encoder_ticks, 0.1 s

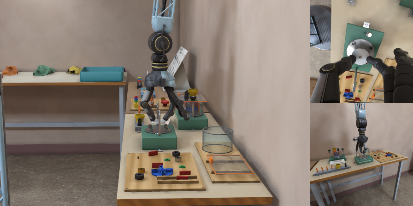R joints 12 73 0 113 -5 -6 -2, 534 -101 103, 0 1 -100, 100 -9 0, 29, tips 0 -27 176, 30 99 175, 0 25 178, -30 99 175. Torso joints 909. Camera 5 -1648 484, 31 93 -20, 95 -31 0
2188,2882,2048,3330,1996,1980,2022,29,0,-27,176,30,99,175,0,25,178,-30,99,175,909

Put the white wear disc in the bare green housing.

2187,2903,2048,3315,1996,1974,2022,15,0,-19,173,30,99,175,0,13,175,-30,99,175,909
